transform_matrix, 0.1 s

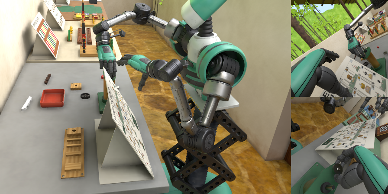R 474 -56 1009, -1 0 -100, -21 98 0, 22, tips 11 28 123, 24 66 125, 6 64 124, -10 40 59, -21 40 53. L 411 206 1117, 31 -52 -80, -41 69 -60, 96, tips 15 12 123, 21 -106 124, 4 -106 125, -13 -107 122, -28 -104 102. Base. Camera 578 1174 1536, -20 -86 -46, -98 19 7
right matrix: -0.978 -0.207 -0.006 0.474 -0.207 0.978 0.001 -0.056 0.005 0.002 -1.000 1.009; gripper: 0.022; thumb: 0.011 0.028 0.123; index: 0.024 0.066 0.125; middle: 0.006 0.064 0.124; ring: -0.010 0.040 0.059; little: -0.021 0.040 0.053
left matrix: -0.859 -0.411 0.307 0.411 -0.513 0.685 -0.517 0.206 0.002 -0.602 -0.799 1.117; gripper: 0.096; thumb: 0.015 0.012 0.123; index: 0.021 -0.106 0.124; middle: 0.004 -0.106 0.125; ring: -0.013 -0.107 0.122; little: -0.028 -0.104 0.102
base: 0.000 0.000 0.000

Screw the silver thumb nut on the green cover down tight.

right matrix: -0.967 0.255 -0.007 0.471 0.255 0.967 0.012 -0.054 0.010 0.010 -1.000 1.009; gripper: 0.009; thumb: 0.019 0.040 0.121; index: 0.023 0.061 0.124; middle: 0.006 0.059 0.123; ring: -0.010 0.040 0.057; little: -0.021 0.041 0.052
left matrix: -0.858 -0.410 0.308 0.410 -0.513 0.686 -0.517 0.206 0.001 -0.602 -0.799 1.118
